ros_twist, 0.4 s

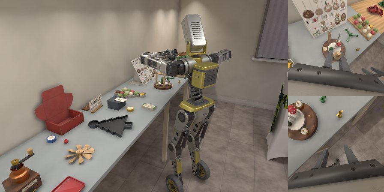R 378 -292 121, 37 0 -93, -1 -100 0, 50. L 456 -78 264, 67 -21 -71, -30 -95 0, 19. Base. Camera -970 1142 774, 76 -50 -41, -55 -83 -1

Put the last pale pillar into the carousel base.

right_twist: {linear: {x: 0.000, y: 0.000, z: 0.000}, angular: {x: 0.00, y: 0.00, z: 0.00}}
right_gripper: {position: 0.050}
left_twist: {linear: {x: 0.103, y: -0.104, z: -0.185}, angular: {x: 0.00, y: 0.00, z: -0.38}}
left_gripper: {position: 0.009}
cmd_vel: {linear: {x: 0.000, y: 0.000}, angular: {z: 0.000}}
